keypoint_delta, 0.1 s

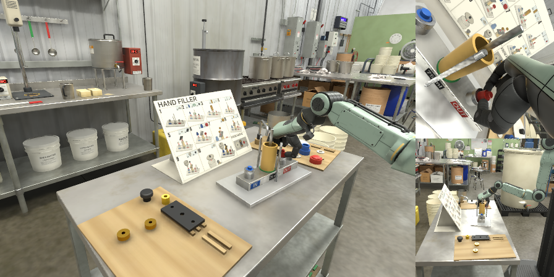R 289 361 797, 19 95 25, -76 -2 65, 7, tips 23 37 129, 25 71 130, 8 54 76, -13 52 67. Base. Camera 437, 1 36 93, 100 -3 0

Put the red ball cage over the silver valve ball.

R497503496499498511510498502t500505499i501494498m500499501r500500500 B500500500
